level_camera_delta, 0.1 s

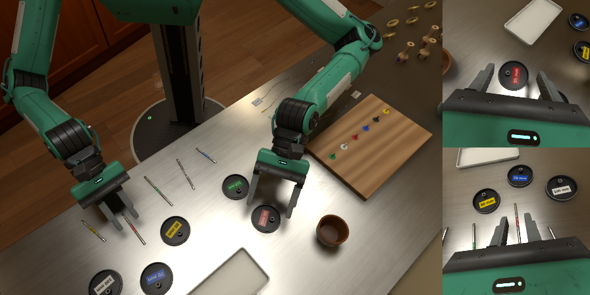R -210 654 242, 50 65 -58, -75 -1 -66, 30. L 110 649 271, -26 65 -72, -94 0 34, 79. Camera 696, 0 83 55, 100 0 0

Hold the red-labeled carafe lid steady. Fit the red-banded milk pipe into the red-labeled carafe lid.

R508518494500500500500 L498518491
